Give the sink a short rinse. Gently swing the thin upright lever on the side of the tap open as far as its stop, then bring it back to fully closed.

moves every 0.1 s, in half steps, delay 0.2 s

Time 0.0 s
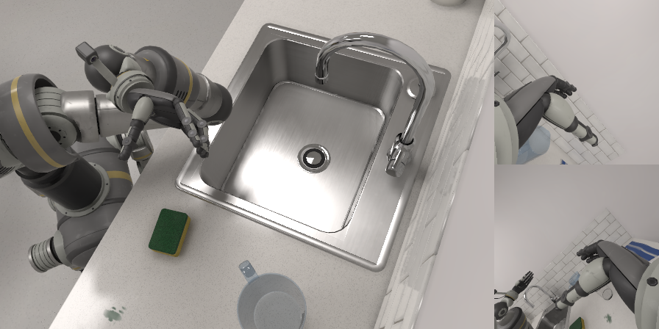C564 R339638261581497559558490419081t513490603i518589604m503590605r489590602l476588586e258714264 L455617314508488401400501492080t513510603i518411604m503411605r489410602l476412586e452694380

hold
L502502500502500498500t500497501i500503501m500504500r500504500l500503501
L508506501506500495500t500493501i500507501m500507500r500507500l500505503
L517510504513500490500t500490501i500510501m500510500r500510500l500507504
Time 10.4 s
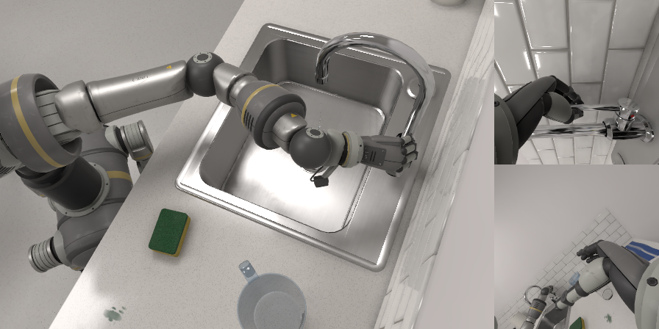C564 R339638261581498559558489419081t513490603i518589604m503590605r489590602l476588586e258714264 L549691342560562551423528557000t509467604i518454604m503458604r490457602l476456592e452681391

Li499505498
L503500492
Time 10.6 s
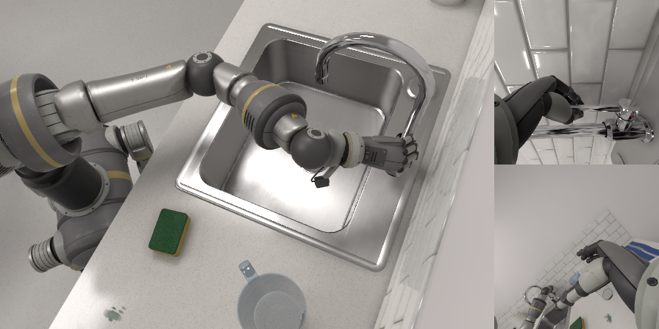C564 R339638261581498559558489419081t513490603i518589604m503590605r489590602l476588586e258714264 L549691342560562551423528557000t509467604i518455604m503458603r490457602l476456592e452681391

hold
Lt504492498i500502499
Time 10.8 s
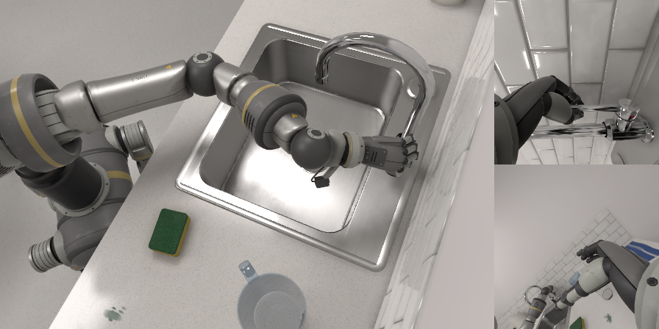C564 R339638261581498559558489419081t513490603i518589604m503590605r489590602l476588586e258714264 L549691342560562551423528557000t509467604i517455604m503458603r490457602l476456592e452681391

Lt500501500i501500500m500499500
L501500492i501499500r500499500l500499500
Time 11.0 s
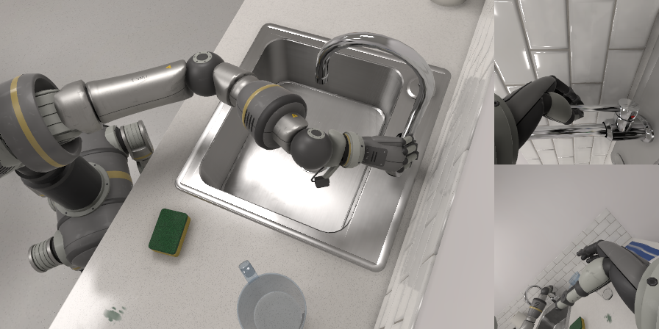C564 R339638261581498559558489419081t513490603i518589604m503590605r489590602l476588586e258714264 L549691342560562551423528557000t509467604i517455604m503458603r490457602l476456592e453681391

L500500496
L497494494t502499499i500498500m500498500r500498500l500498500
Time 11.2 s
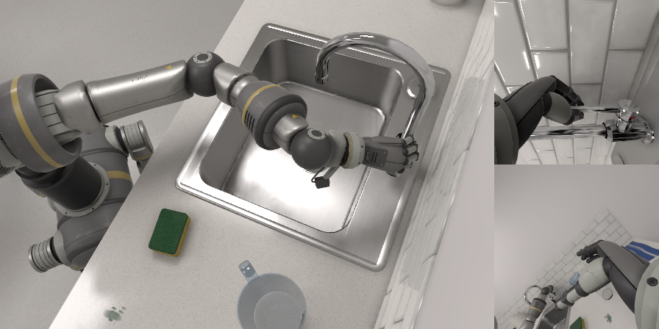C564 R339638261581498559558490419081t513490603i518589604m503590605r489590602l476588586e258714264 L549691341560562550423528558002t507471604i518454604m503458603r490457602l476455592e453681390

L492488487i500498500m500498500r500497500l500497500
L483476474t503503500i500494501m500493501r500494500l500494500
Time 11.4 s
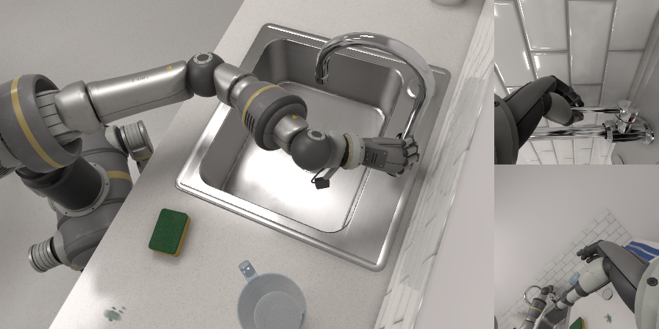C564 R339638261581498559558490419081t513490603i518589604m503590605r489590602l476588586e258714264 L549691341560562550423528558003t507471604i518454604m503457603r490456602l476455592e453681390

L470462463t505506500i500490501m500489501r500490500l500491500
L453450459t507509499i500487501m500484500r500487500l500488500
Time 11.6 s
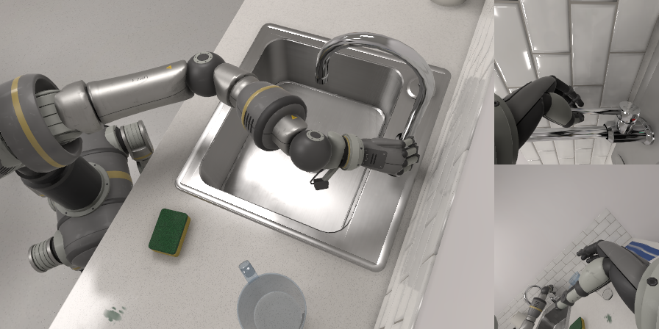C564 R339638261581498559558490419081t513490603i518589604m503590605r489590602l476588586e258714264 L548689339560562551423528558011t507475604i518451604m503452605r490454602l476452592e453680390

L440446465t504511500i500486501m500485501r500485500l500487500
L431446474t501511500i500487500m500487500r500490500l499487500
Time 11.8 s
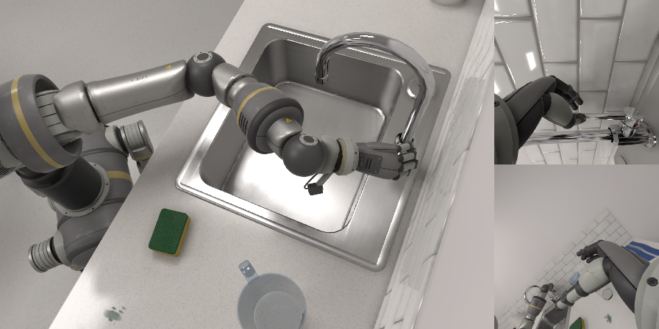C564 R339638261581498559558490419081t513490603i518589604m503590605r489590602l476588586e258714264 L543684334561562550423528558021t511478604i518444605m503445605r490446602l476445592e453678389

L424450483t500510500i500487500m500490500r500487500l500487500
L433460492t500511500i499488500m500490500r500487500l501489500
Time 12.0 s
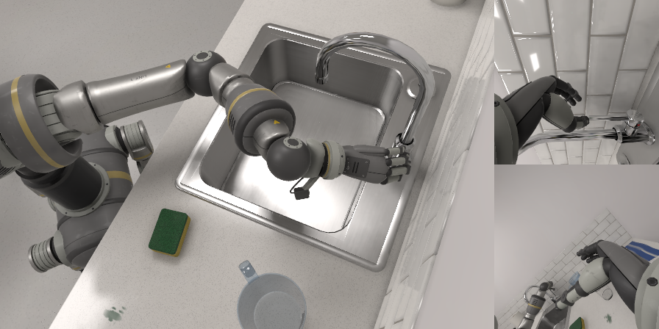C564 R339638261581498559558490419081t513490603i518589604m503590605r489590602l476588586e258714264 L535678331561562550423528558037t513485604i518435606m503436605r490438602l476437592e453678389

L449470498t500511500i499488500m500489500r500486500l502490499
L470486499t500512500i500489500m500489500r500488500l501492498
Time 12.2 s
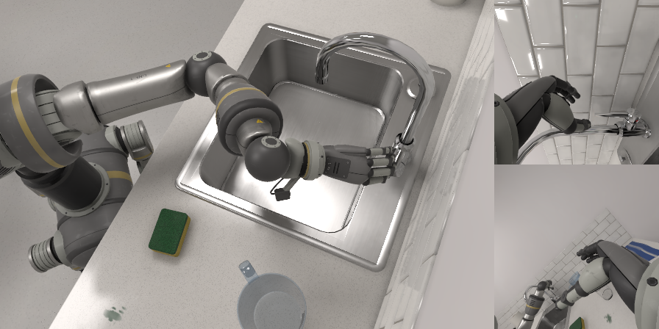C564 R339638261581498559558490419081t513490603i518589604m503590605r489590602l476588586e258714264 L528673330561562550423529558050t513491604i518427605m503430605r489430603l476428592e453679389

Lt500512500i500492500m500489500r500489500l500490496
Lt500512499i500491499m500489500r500491500l499490495
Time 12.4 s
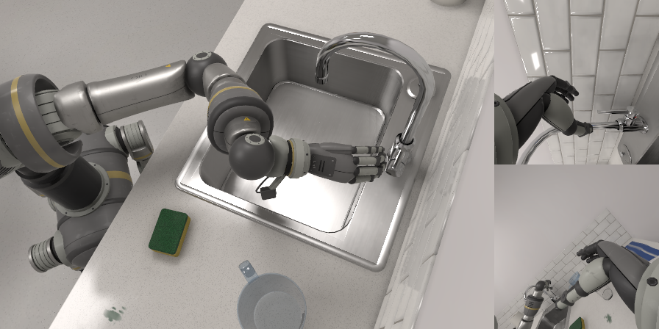C564 R339638261581498559558490419081t513490603i518589604m503590605r489590602l476588586e258714264 L524671330561562550423528558064t513498604i517420606m503423605r489422603l477423591e453680390

Lm500491500r500492499l500493496
L500500500r500494499l500495497
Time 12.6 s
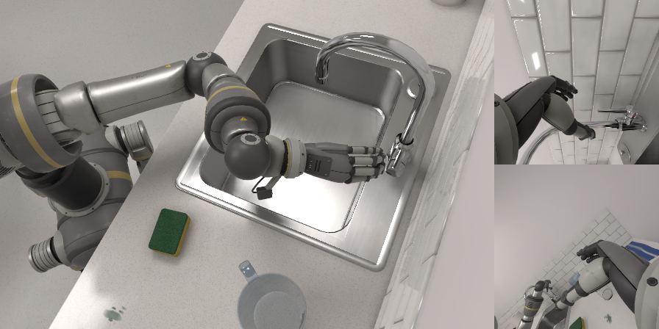C564 R339638261581498559558490419081t513490603i518589604m503590605r489590602l476588586e258714264 L524671330561562550423528558078t513506604i518415605m503416605r489416603l477417588e453680390

hold
hold
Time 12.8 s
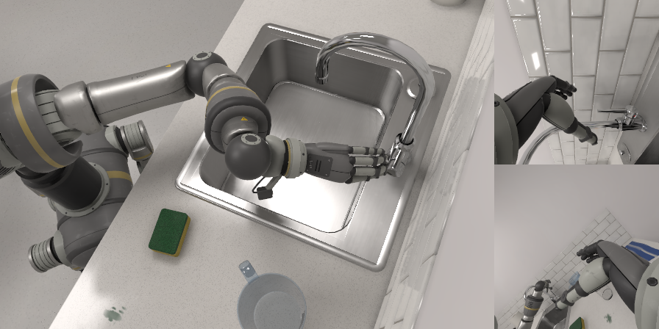C564 R339638261581498559558490419081t513490603i518589604m503590605r489590602l476588586e258714264 L524671330560562550423528558080t513510603i518411604m503411605r489411602l477416588e453680390

hold
hold
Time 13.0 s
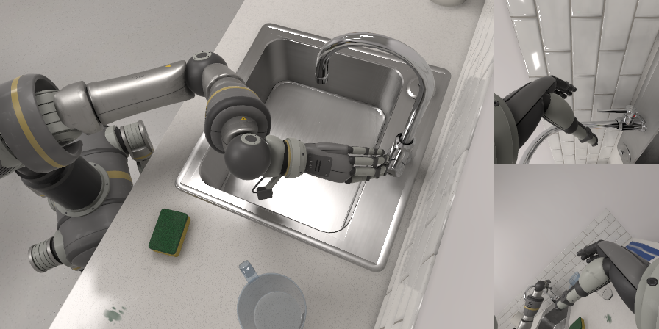C564 R339638261581498559558490419081t513490603i518589604m503590605r489590602l476588586e258714264 L524671330560562550423528558080t513510603i518411604m503410605r489410602l477414587e453680390

hold
hold
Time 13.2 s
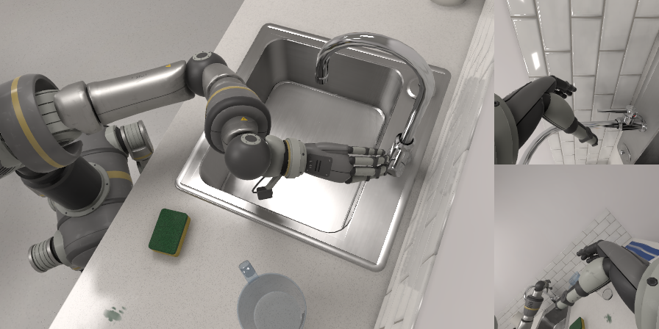C564 R339638261581498559558490419081t513490603i518589604m503590605r489590602l476588586e258714264 L524671330560562550423528558080t513510603i518411604m503410605r489410602l477414587e453680390

hold
hold
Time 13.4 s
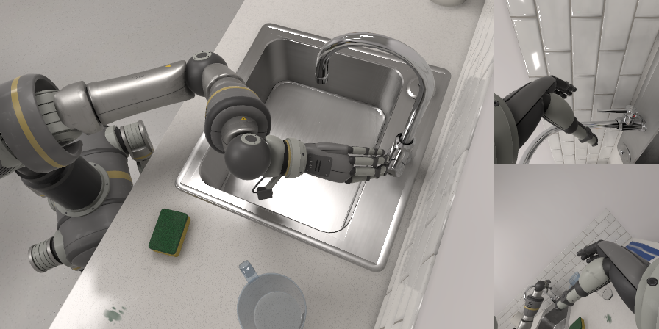C564 R339638261581498559558490419081t513490603i518589604m503590605r489590602l476588586e258714264 L524671330560562550423528558080t513510603i518411604m503410605r489410602l477414587e453680390

hold
hold
